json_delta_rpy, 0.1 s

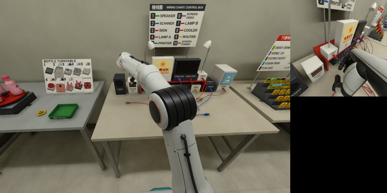R 791 171 170, 34 24 -91, 42 -90 -8, 10, tips 24 44 154, 25 89 157, 9 62 105, -14 57 94, -30 56 85. Base. Head -3 37. Camera 29 153 622, 80 -4 -60, -5 -100 0

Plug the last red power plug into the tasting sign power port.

{"arm": {"position": {"x": -5.3, "y": 11.0, "z": -5.2}, "rotation": {"roll": 0.7, "pitch": 0.3, "yaw": 5.3}}}
